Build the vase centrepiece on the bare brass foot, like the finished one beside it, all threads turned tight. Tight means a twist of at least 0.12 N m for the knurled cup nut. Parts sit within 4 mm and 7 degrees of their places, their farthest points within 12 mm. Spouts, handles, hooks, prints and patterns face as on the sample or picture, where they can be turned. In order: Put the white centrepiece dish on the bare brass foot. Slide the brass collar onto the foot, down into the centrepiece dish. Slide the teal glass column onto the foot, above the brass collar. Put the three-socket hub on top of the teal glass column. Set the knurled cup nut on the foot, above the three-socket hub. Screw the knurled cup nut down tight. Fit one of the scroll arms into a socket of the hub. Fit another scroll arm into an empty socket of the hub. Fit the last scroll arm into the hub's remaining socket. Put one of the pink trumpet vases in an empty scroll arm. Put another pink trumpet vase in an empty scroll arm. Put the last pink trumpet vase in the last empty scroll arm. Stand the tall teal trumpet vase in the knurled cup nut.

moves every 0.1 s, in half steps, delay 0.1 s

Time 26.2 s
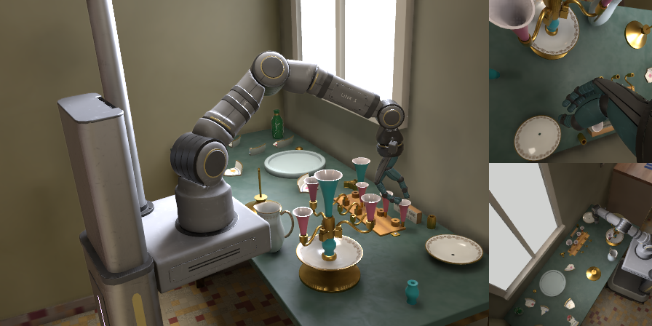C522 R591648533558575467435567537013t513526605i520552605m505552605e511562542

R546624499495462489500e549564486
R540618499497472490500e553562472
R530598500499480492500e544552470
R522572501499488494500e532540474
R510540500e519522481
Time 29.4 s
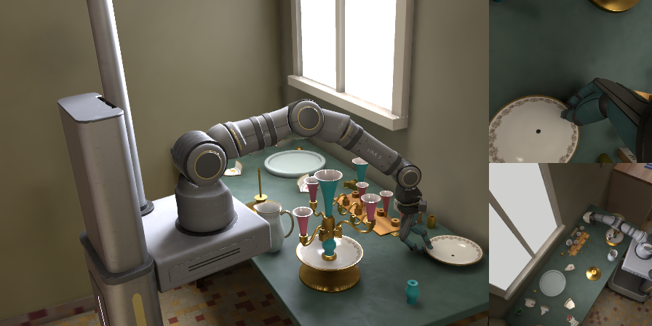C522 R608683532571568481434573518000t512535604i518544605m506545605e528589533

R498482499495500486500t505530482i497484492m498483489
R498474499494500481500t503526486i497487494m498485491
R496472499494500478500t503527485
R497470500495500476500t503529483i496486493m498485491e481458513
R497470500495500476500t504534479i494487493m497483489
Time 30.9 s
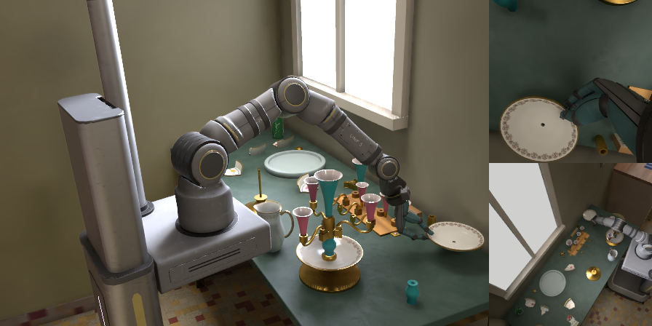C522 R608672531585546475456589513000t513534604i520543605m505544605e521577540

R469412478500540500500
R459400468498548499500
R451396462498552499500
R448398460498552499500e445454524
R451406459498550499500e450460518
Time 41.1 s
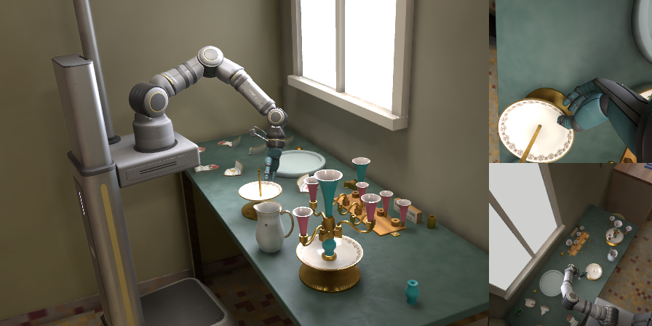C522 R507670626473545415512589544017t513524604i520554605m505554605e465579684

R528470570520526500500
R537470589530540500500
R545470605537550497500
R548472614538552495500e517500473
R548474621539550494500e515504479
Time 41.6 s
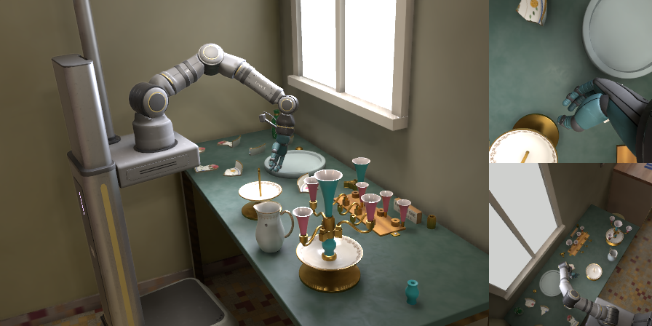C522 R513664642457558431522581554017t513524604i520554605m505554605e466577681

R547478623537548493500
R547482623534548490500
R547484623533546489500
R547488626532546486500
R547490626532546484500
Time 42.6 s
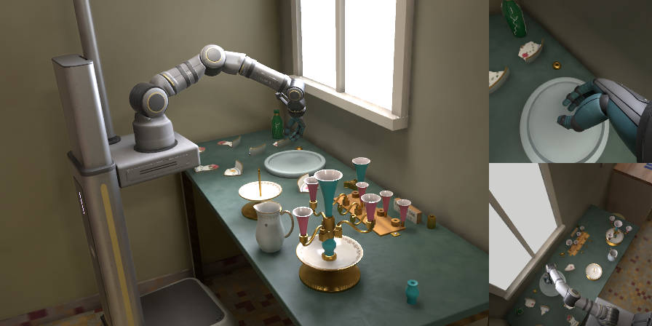C522 R534660702449586508576541550017t513524604i520554605m505554605e468577680

R541528624526550472500
R539540620524552470500
R536554613522552466500
R530572598520550465500
R522586578516548467500e493560530
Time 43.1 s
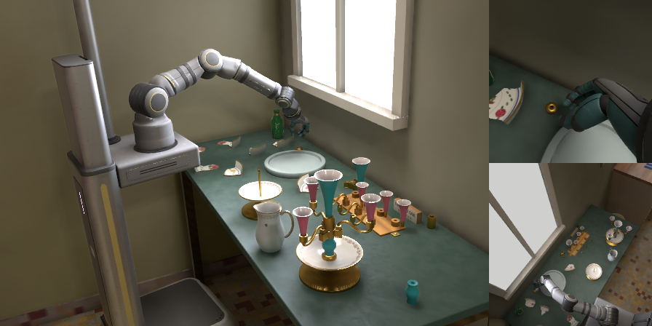C522 R542666726473589536595519526017t513524604i520554605m505554605e464582688

R513586547512538474500e494560522
R505574524506528482500
R502548504503516490500
R500522500501508496500
hold
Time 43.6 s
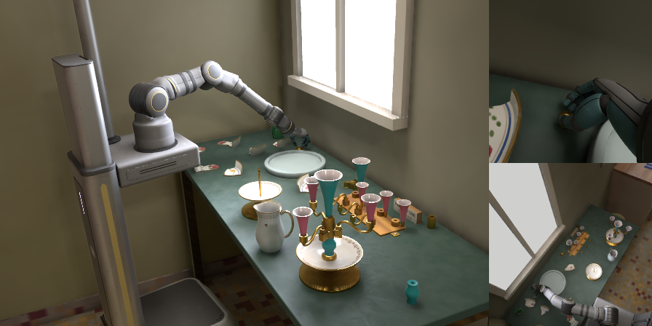C522 R546682738500588547600500501017t513524604i520554605m505554605e462593692

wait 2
R501500498t500499500i500502501m500499500
Rt500492501i499510502m500494497
Rt500480502i498523502m499483480
Rt500470500i495529499m500482465
Rt500472498i496525497m500490465
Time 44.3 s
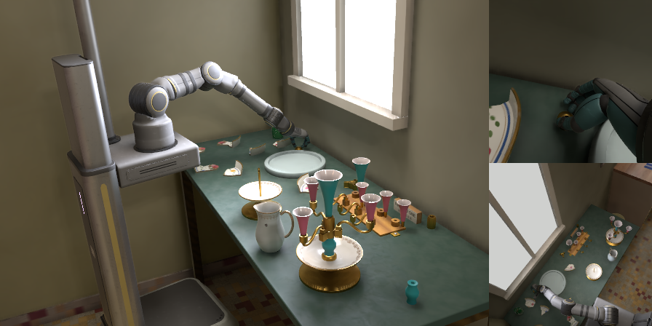C522 R546682738500588547600500500026t512517606i519564607m505547600e462594693

Ri494514496m501498477
hold
Ri498503499m500500496
hold
Rt500507501i500497501
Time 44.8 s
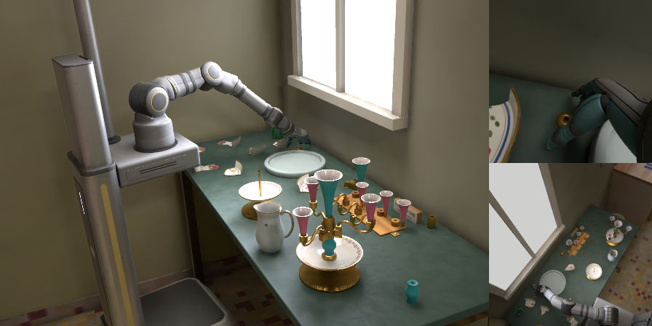C522 R546682738500588547600500500059t513490603i513587605m505536564e462594693

Rt501510498i500491498
Rt500514493i500488495
Rt500513487i500488489
Rt500511488i500490488
Rt500506495i500494495
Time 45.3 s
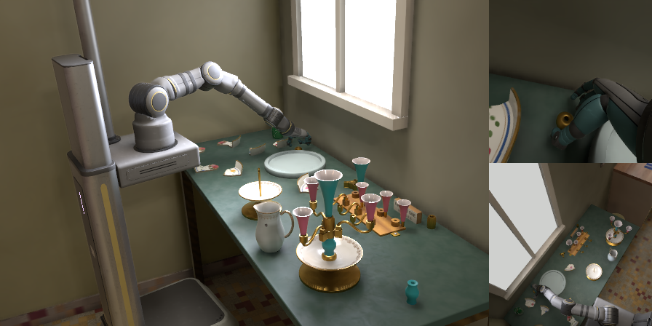C522 R546682738500588547600500500041t513502600i513576602m505536563e462594693

Ri500498501m500500499
Rt500501499i500500498
Rt500502498i500498497
Rt500502498
Ri500502500
Rt500504499i500498499
R500502500t500501500
R500514497t500502500i500496499
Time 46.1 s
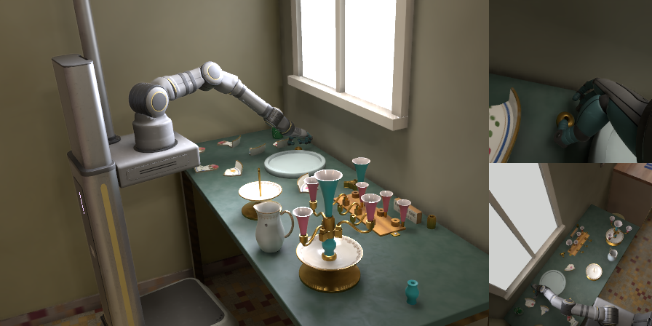C522 R546682738500588547600500500026t513514590i513568592m505536562e462594693

R498528496t500499500i500499500
R500534497
R498532499
R501522498t500499500
hold
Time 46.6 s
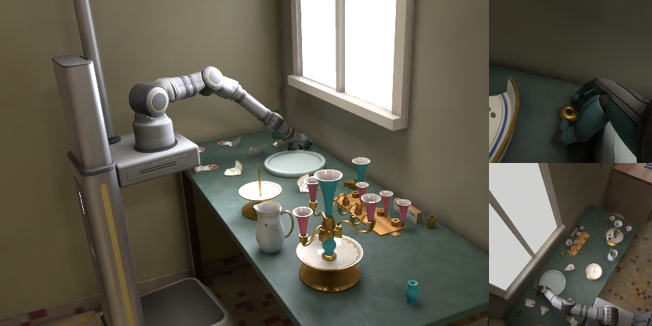C522 R546688737500588547600500500025t513513590i513566591m505536562e462598693

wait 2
Rt500502500i500498500
Rt500504500i501495500
hold
Rt500504500i501495500
Ri500496500
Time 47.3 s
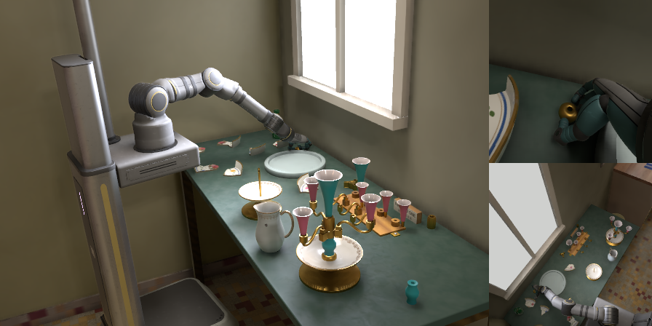C522 R546689737500588547600500500021t514515590i514561591m505536562e462599693

Ri500496501
Rt499503501i500496501
Rt499504500i500496500
Rt499500500i500499500
Rt499502499i500498499
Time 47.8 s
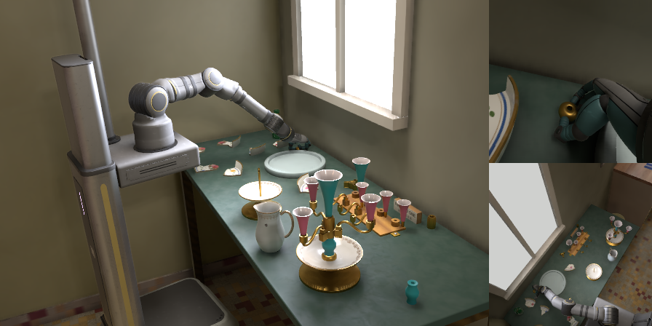C522 R546689737500588547600500500016t514518591i514557592m505536562e462599693

Rt500505499i501495498m500500498
Rt500507499i501494498m500500497
R501500498
R501492498t499507498i501492497m500500497
R501480498
R500470500499500502500t500505498i501493497m500500497
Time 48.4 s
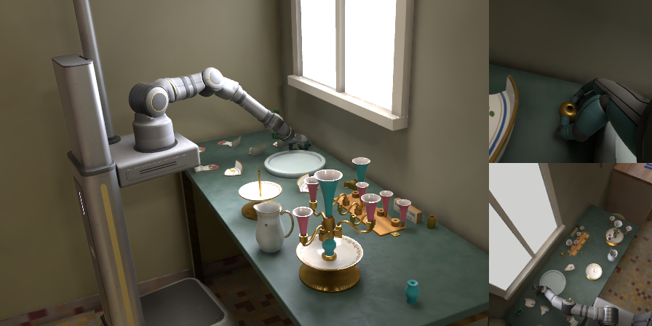C522 R546688737500588547600500500015t515519591i514557591m505536559e462599693

R500468500t500503499i501495499
R500478500t500502499i501496499m500500497
Ri501495498
Rt500503499i501494498m500501498
Rt500504498i501493497
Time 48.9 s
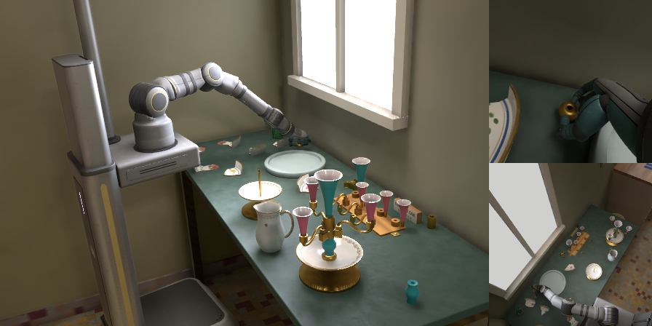C522 R546684737500589546600500500015t514520591i514557592m505536555e462594692

Rt500505498i501492497
R500494497t500506498i501491497m500501499
R497480490
R493464480
R484448454i501492496
R477438429502500501500
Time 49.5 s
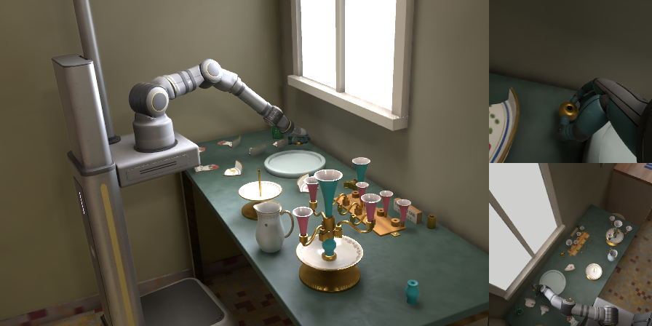C522 R545680736500589546600500500015t514520591i514557592m505538553e461591693

R468436405
R463440391
R460448385
R460452382
R458458381
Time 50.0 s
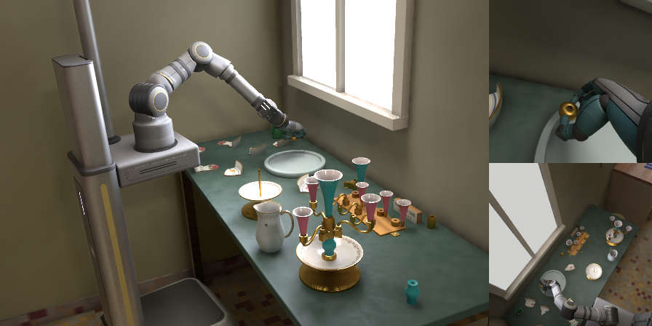C522 R538667715500588547600500500015t514520591i514557592m505538553e455576694

R458460378
R456464377
R456466377500500503500
R456468377
R456470377
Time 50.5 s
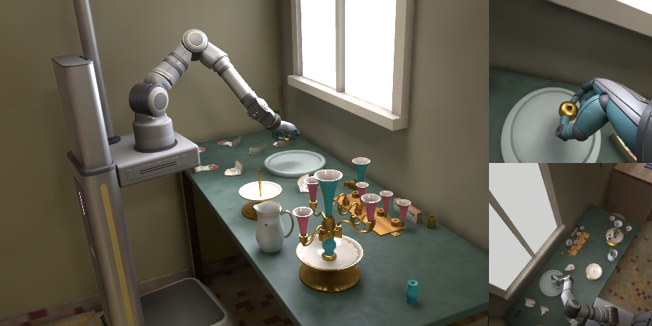C522 R529659689499588547600501500015t514520591i514557592m505538553e453564688

R457470375
R457472375
R459474376
R458476378
R458476378
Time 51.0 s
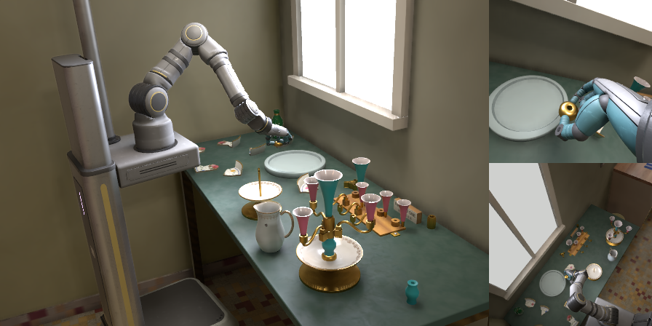C522 R520653662499588547600501500015t514520591i514557592m505538553e456558678

R456476377502500501500
R456480377
R456482377
R457484375e539518439
R456486377500500503500
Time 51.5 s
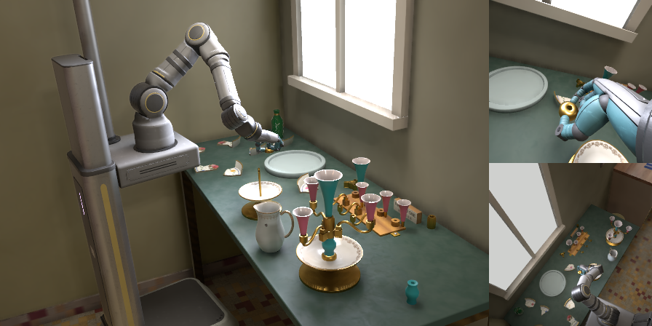C522 R510648635499588548600501500015t514520591i514557592m505538553e462557666

R458490381
R461496390
R470506412
R479512438
R488510466
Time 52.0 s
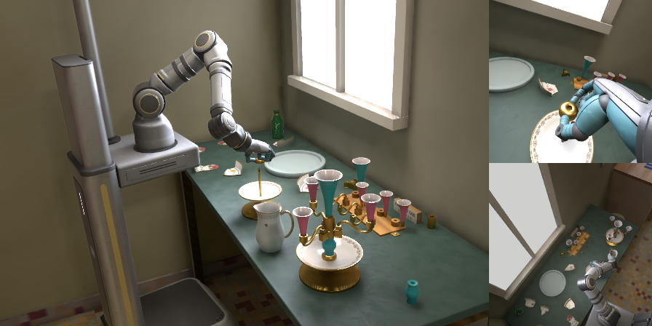C522 R502647611498587549600502500015t514520591i514557592m505538553e469562651

hold
hold
R502500501
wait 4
R500500503
hold
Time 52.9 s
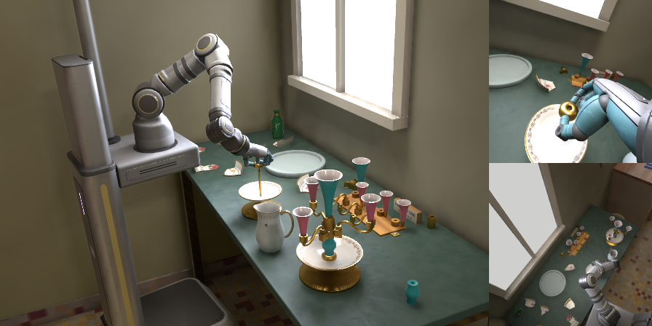C522 R501649608498588548600502500015t514520591i514557592m505538553e471564647

hold
R502498501
hold
Rt501506497i501492497
R502502501
R503508500503500500500
R503512500
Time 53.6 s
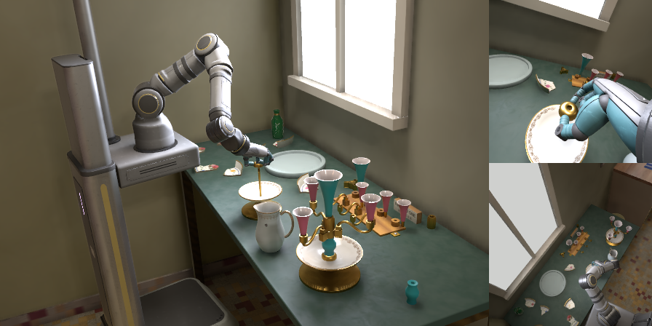C522 R501649609498588548600502500015t515520591i514557592m505538553e471564647

R503512500
R502510501
R500510500
R500508500
hold
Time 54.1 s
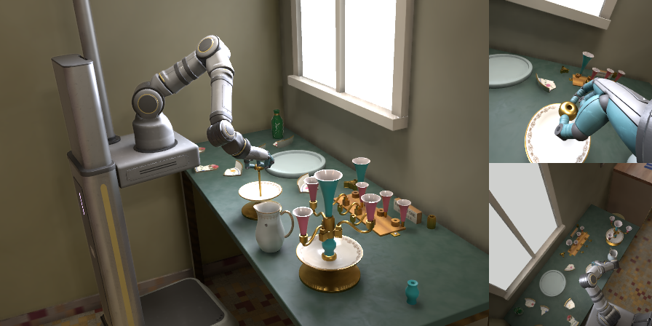C522 R502651609498587549600502500015t515520591i514557592m505538553e472565646

hold
hold
R500516500
R500534500e515526493
R499554502e520538490
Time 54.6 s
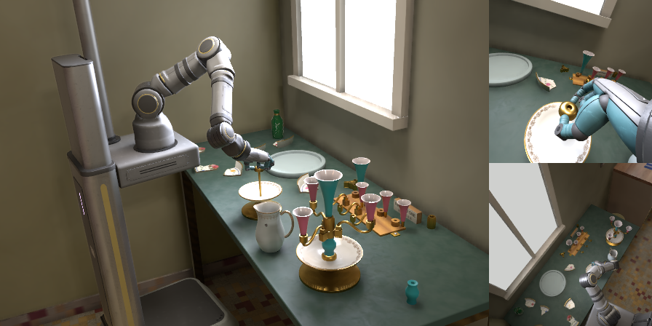C522 R502652609498587549600502500015t515520591i514557592m505538553e472566645

R500562503500500497500
R499566502
R500566500498498496500
R500564500
R500558500
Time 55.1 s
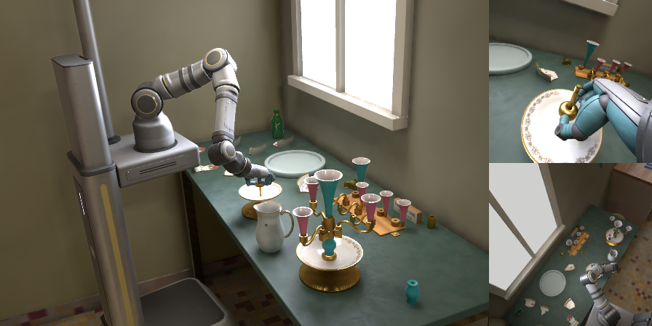C522 R502667609499587549600500501015t515520591i514557592m505538553e476575642

R502544501
R499530502
hold
R500506500
hold
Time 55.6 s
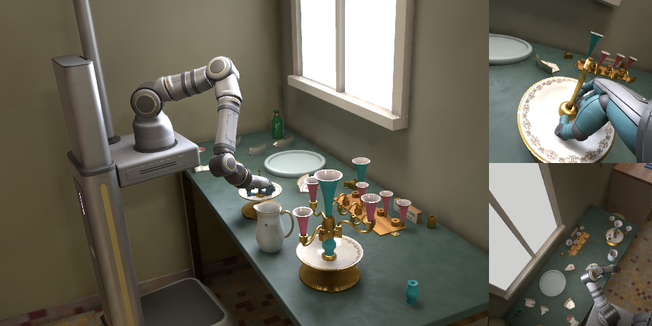C522 R501675609500587549600500501015t515520591i514557592m505538553e478581639

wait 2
Rt500503499i501496499
Rt499500500i500499500
R502498501t500499500i500501500
Rt500498500i500502500
Rt500497500i500502500
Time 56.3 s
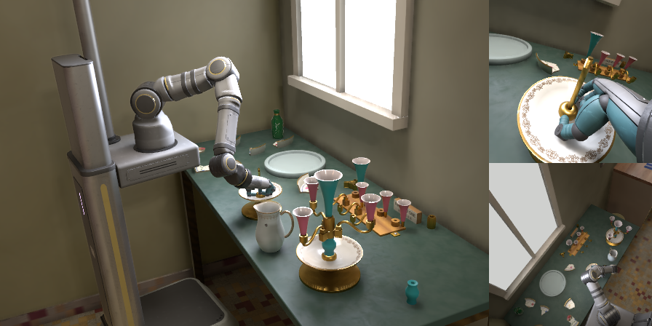C522 R501675609500587549600500501016t515519591i514558592m505538553e478581639

Rt500497500i500503500
Rt499493499i499507499m500499503
Rm500499506
Rt498496499m500498506
Rt499499500m500499506
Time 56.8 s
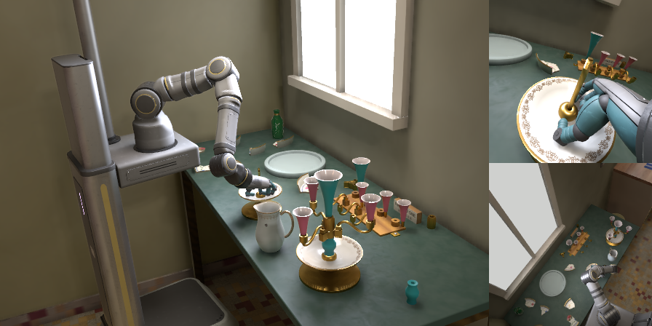C522 R502675609500587549600500501025t514513590i513565592m505537556e478581639

Rm500500504
Rt499500500
R499498502
Rm500500501
R500490497
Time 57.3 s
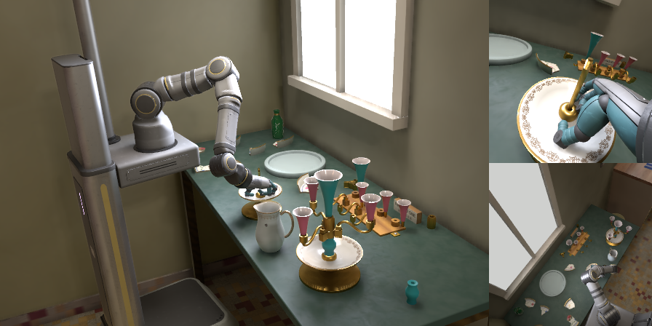C522 R502675609500587549600500501027t513512590i513566591m505537562e478581639

R501480488e499496502
R504462481
R510442475498500499500t500501500
R522424469
R537412460497500500500
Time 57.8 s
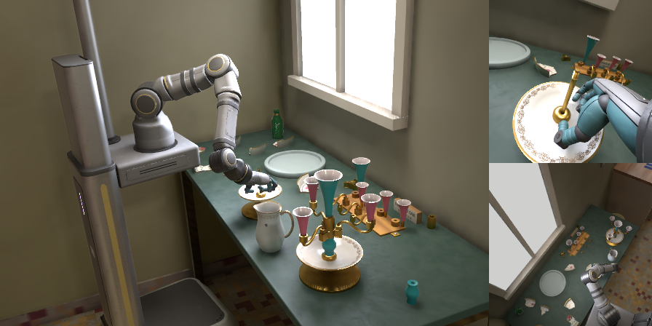C522 R502669606500587549600500501027t513512590i513566591m505536562e477578639

R549406454e487468498
R558404451497500500500e488474496
R561402453e489478492
R562400459497502500500e487478491
R556396467e486474495
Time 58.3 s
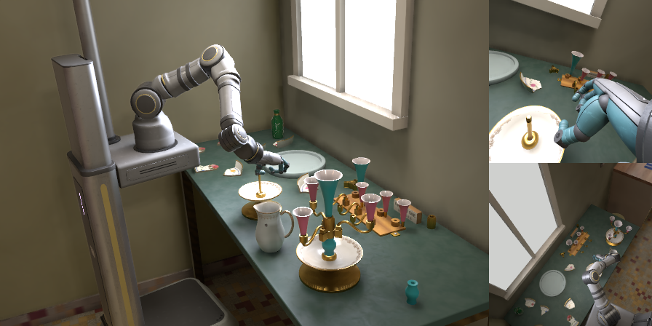C522 R512649596499588547600500501026t513513590i513566591m505536562e474571639

R549390481496500499500e483470503
R536384499e479460515
R519382519497500498500e473450530
R502386534e468444541
R491394543497500500500e462444549
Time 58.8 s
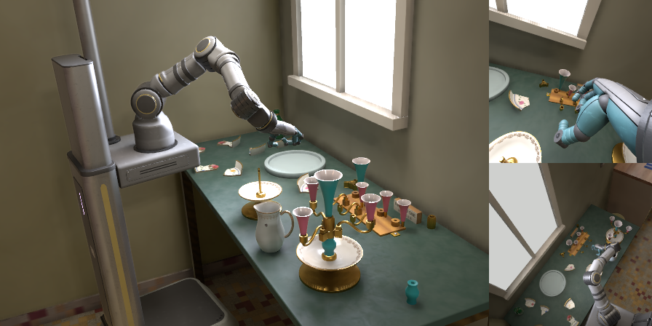C522 R522625593500589545600500501026t513513590i513566591m505536562e470564640

R489410542497500500500e464452543
R492428531e469466532
R499454519
R501476508500500500500
hold
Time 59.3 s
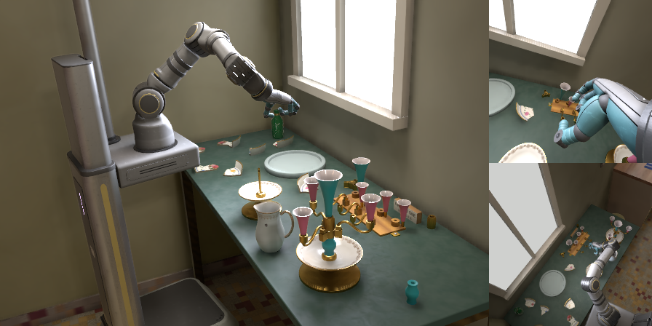C522 R520607600500590543600500500026t513513590i513566591m505536562e463554648

hold
R500500500
hold
B499498500
B498493500
B496486500
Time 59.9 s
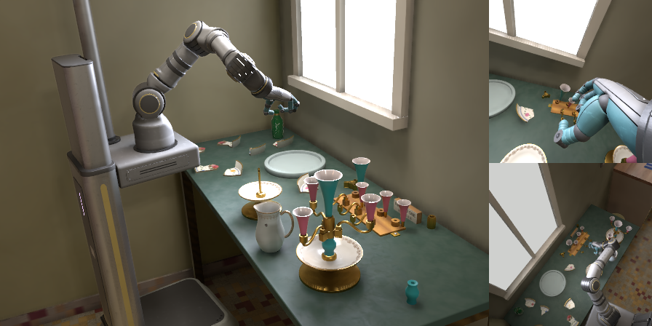C522 R520606600500590543600500500026t513513590i513566591m505536562e463554648

B494478500
B491470500
B489463500
B487456500
B486450500
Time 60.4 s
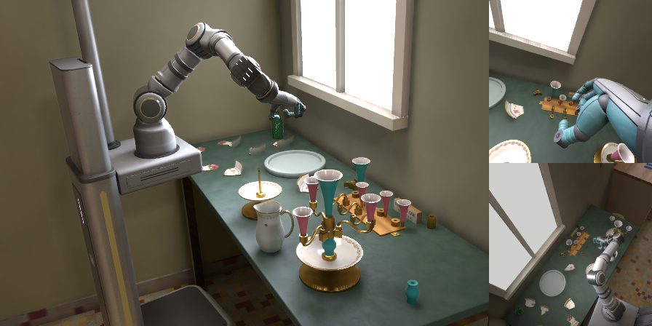C522 R523606588500590543600500500026t513513590i513566591m505536562e466554635

B484445500
B483441500
B482437500
B481434500
B480432500
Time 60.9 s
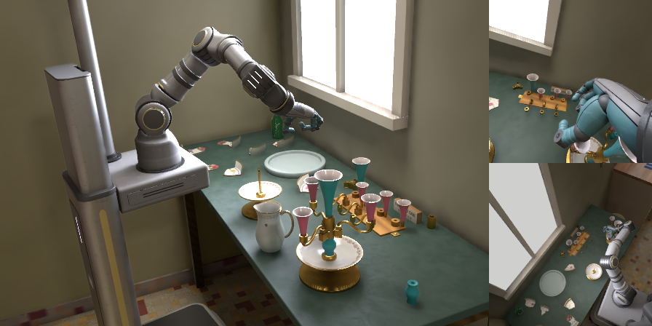C522 R532606554500590543600500500026t513513590i513566591m505536562e474554605

B479431500
B479430499
B480430499
B480432500
B481434500
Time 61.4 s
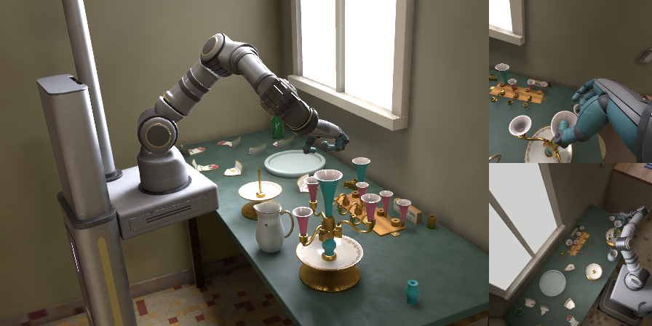C522 R541606516500590543600500500026t513513590i513566591m505536562e483554568

B482437500
B483441500
B484446500
B486451500
B488457500
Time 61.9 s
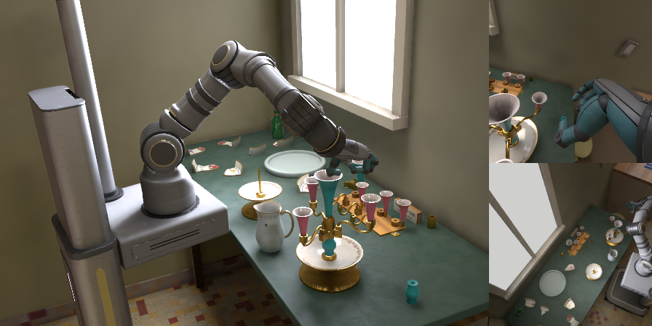C522 R549606484500590543600500500026t513513590i513566591m505536562e491554535

B489463500
B491470500
B493478500
B496486500
B498493500
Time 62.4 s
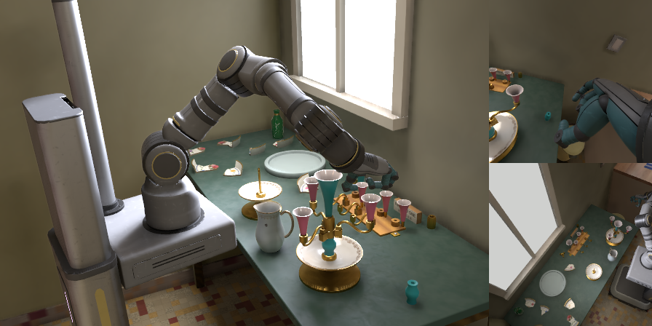C522 R553606467500590543600500500026t513513590i513566591m505536562e495554516

hold
hold
hold
hold
R509516504500498500500
